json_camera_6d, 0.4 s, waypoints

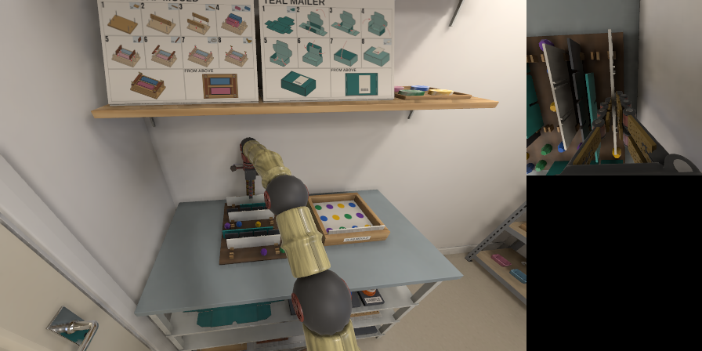R -67 100 973, -1 83 55, -11 -55 83, 8. Base. Camera 706, 0 -83 -56
{"arm": {"position": [-0.067, 0.100, 0.973], "rotation": [-0.994, 0.050, -0.100, -0.111, -0.550, 0.828], "gripper": 0.008}, "base": [0.000, 0.000, 0.000]}

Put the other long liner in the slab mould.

{"arm": {"position": [-0.057, 0.035, 0.924], "rotation": [-0.984, 0.090, -0.157, -0.180, -0.544, 0.820], "gripper": 0.000}, "base": [0.000, 0.000, 0.000]}
